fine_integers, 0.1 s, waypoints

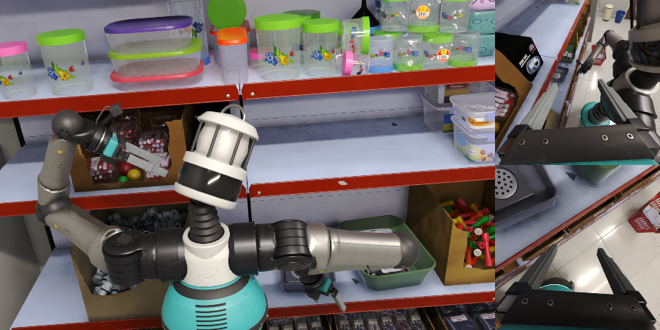R 265 -316 737, 28 -36 -89, -64 -76 11, 80. L 195 114 1270, 18 -78 -59, -96 -28 8, 80. Camera -871 -99 1768, 90 0 -43, -3 -100 -7
26530,-31582,73688,26670,-9393,5731,8000,19494,11369,126990,19234,-13882,8978,8000

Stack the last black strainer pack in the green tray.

done
